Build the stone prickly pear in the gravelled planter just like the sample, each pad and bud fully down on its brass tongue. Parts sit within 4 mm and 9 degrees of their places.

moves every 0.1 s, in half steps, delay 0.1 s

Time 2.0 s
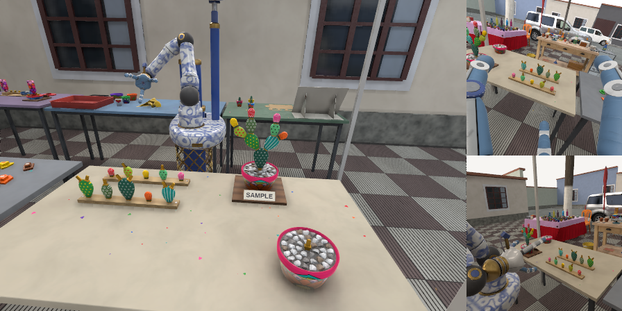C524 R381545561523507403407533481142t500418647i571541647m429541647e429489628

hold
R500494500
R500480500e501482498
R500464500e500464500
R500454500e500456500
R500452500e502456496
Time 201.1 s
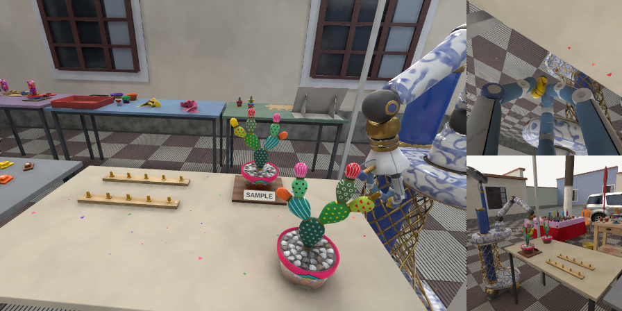C524 R605583374528595489509509599008t500479646i504506644m498507643e656482400

R479434446480506533500t501520490
R477434445480508533500t501520490
R476432444482508534500t501520490
R475430441485508533500t501521490i485488487m513487488
R471428439490510531500t501520490i486488488m512487489
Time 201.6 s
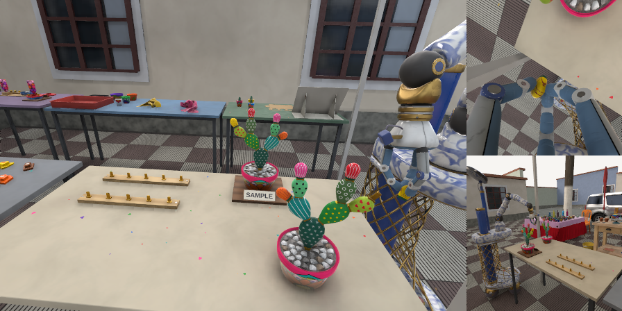C524 R598565358496596473510528596008t500479646i504506644m498507643e669473406

R465428438497512528500t501520490
R465442447510512515500t501522489i483487486m514486487
R468462462525514500500t501524487i481485483m517485484
R471482478531514489500t501527485i479484480m519483481
R475496491530512486500t501527485
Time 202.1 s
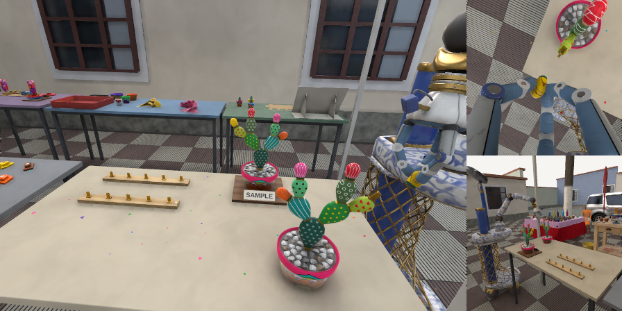C524 R589552346486598488519515597007t500479646i504506644m498507643e667479395

R476508498525510486500t501526485
R478516499520506488500t501526485
R478522502513504493500t501526485
R484522505505502498500t501526486
R492512502t501523488i482486484m516485485
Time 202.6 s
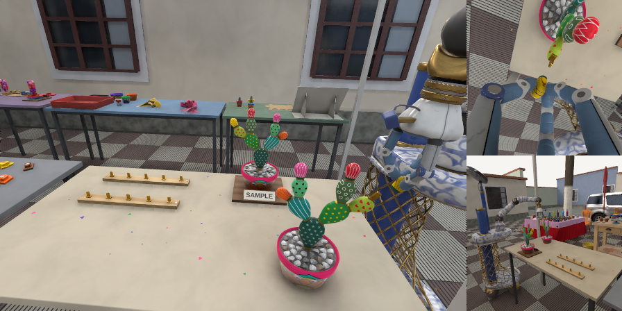C524 R583556347494600504525498597007t500479646i504506644m498507643e657492386

R497504501t501519491i486488488m512487490
Rt501519491
Rt501519490
Rt501520490
R496500503502494501500t501520490
R494500506501490503500t501520490
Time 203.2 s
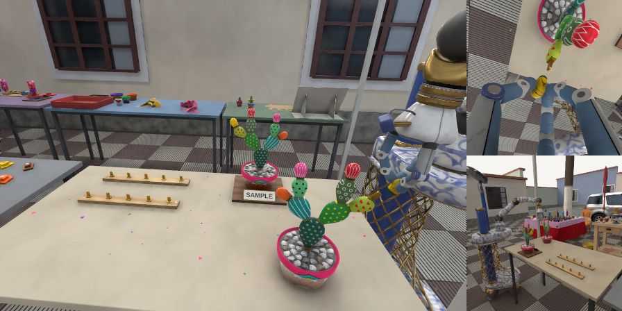C524 R582557347493600504524498597008t500479646i504506644m498507643e656492386

R493502505501488503500t501520490
R493502505501488503500t501520490
R493502505503488504500t501520490
R494500506503490504500t501520490
R494502503t501520490
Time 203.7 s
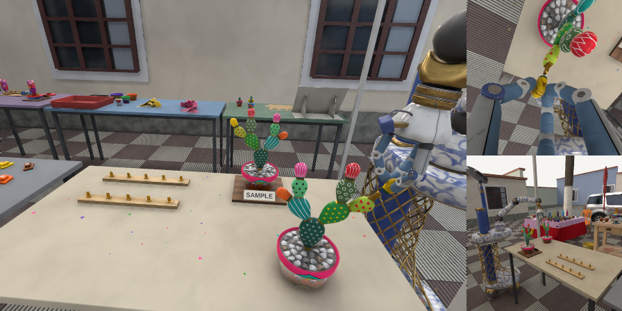C524 R580557349490599505513497599008t500479646i504506644m498507643e657491387

R494506503500498500500t501520490
R495508502t501520490
R496508500t501520490
R496508500t501520490
R495508502t501520490
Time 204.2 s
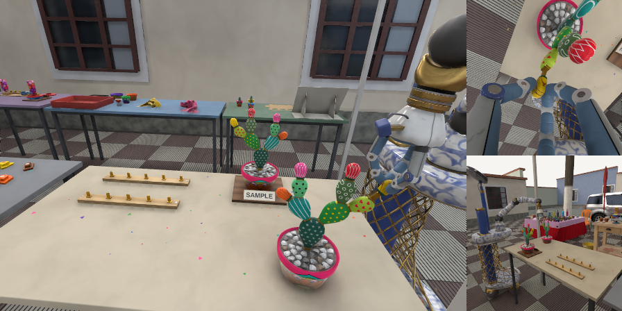C524 R579559349490599505512496599008t500479646i504506644m498507643e656492387

Rt501520490
Rt501520490
Rt501520490
Rt501520490
R500500500t501520490
R497504501t501520490
R495508502t501520490
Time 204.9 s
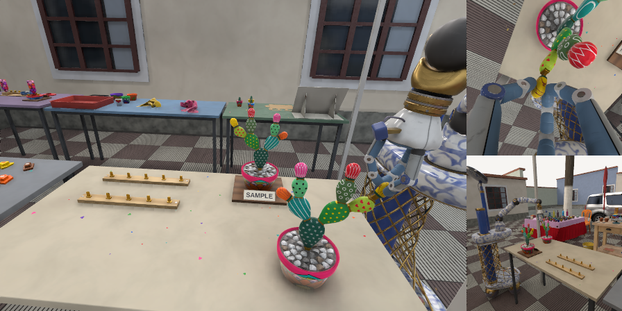C524 R578560349490599505512497599008t500479646i504506644m498507643e655493387

R495510502t501520490
R495508502t501520490
R495506502t501520490
R496506500t501520490
Rt501520490
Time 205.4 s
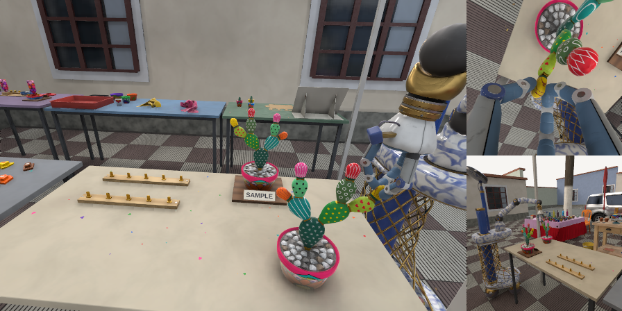C524 R577562350490599505512497599008t500479646i504506644m498507643e654494386

Rt501520490
Rt501521490i485488487m513487488
Rt501521490
Rt501521490
R499500502t501519490i486488488m512487489
Rt501516493i489490491m510490492
R502500501t500506498i495496497m504496497
Rt500499500i501500500m499500500
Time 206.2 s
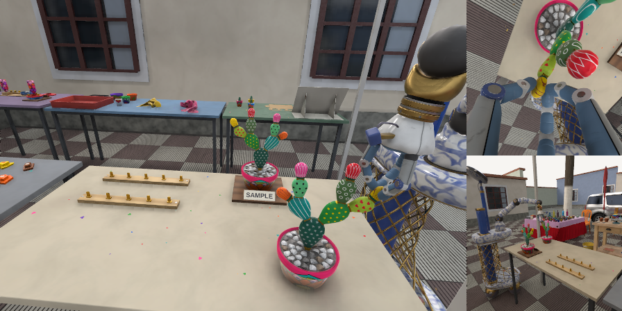C524 R577563350490599505512497599008t500479646i504506644m498507643e654494386

R500498500t500499500i501501500m499501500
R500498500t500499499i502501500m498501500
Rt500499499i502501500m498501500
Rt500496500i507503501m492503501
Rt500490500i516507501m482507502
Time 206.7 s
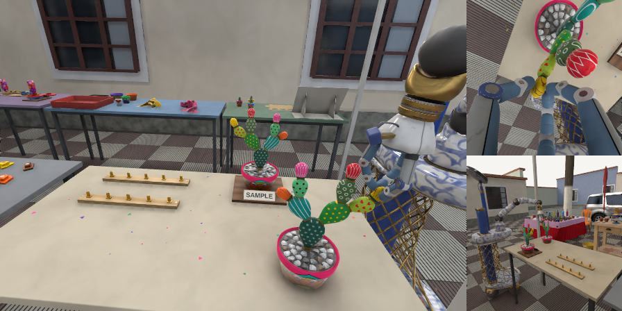C524 R577562350490599505512497599014t500476646i508508645m495509643e654494386

Rt500485501i521509502m477509503
Rt500486500i520509501m478508502
Rt500492500m486505501
Rt500499500
R503496499t500502500i503501500
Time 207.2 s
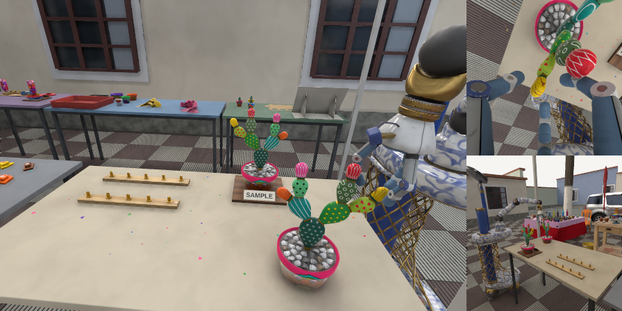C524 R577562350490599505512497599059t500459647i531518646m469518646e654494386

R508478498t500503500
R512462502498502499500
R513466518493510496500
R508480536488518493500
R500494550484524492500
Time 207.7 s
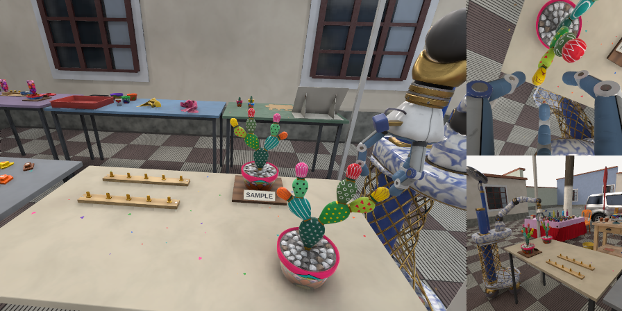C524 R579556352492600501517500599059t500462647i533519646m468519646e657488390

R497502557482526491500
R496502559481528490500
R496502559481528490500
R493504555481528490500
R492506550481528490500
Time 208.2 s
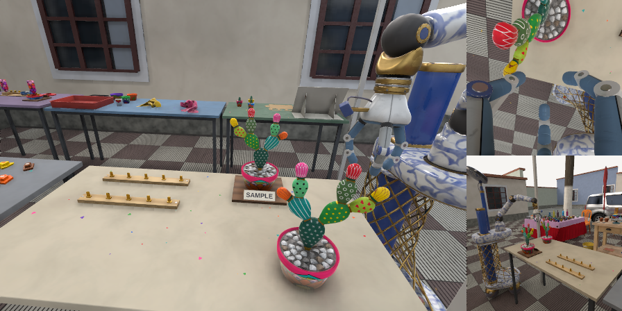C524 R579556367499599485542514590059t500462647i533519646m468519646e656482401

R491512543481528490500
R490516536481528490500
R488520530481528490500
R487524525481528490500
R485526519481530490500
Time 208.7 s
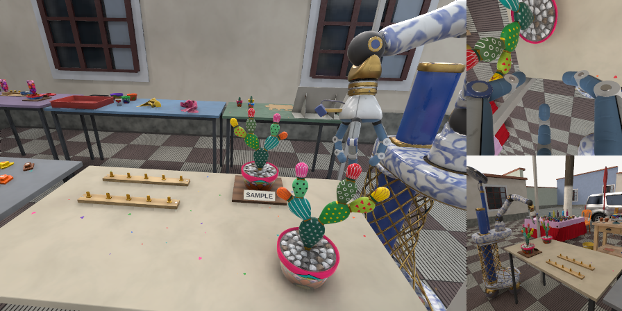C524 R576560376502594467566524571059t500462647i533519646m468519646e653481408

R485530515481530490500
R484532512480528491500
R484532509480528491500
R485534508481528490500
R483534507481528490500
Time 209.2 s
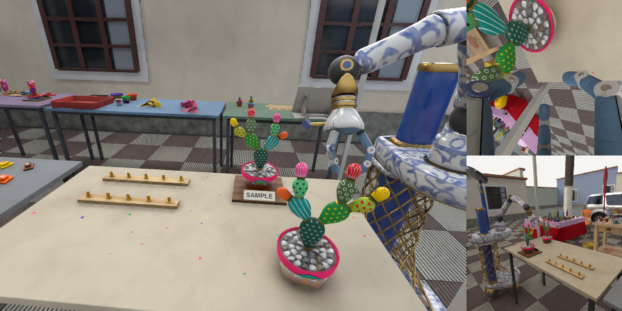C524 R571569379499586449585527545059t500462647i533519646m468519646e647483412

R482536504480528491500
R483536502480528491500
R486532501481526492500
R488528501486520492500
R493514501493510496500
